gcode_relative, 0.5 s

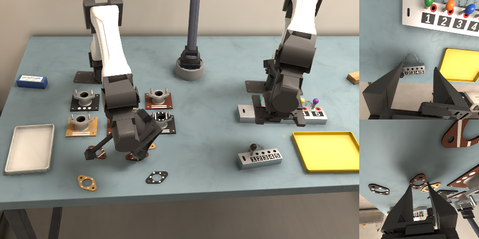R 407 -146 14, -30 39 -87, -80 -60 0, 38. L 331 218 112, -4 2 -100, 2 100 2, 75. Camera 1092 -63 793, -73 3 -68, -2 100 6

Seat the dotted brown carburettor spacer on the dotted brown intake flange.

T1 G91 G1 X-37.2 Y-20.6 Z49.3 A1.3 B-5.5 C-3.6 S28.4
T2 G91 G1 X0.0 Y0.1 Z0.0
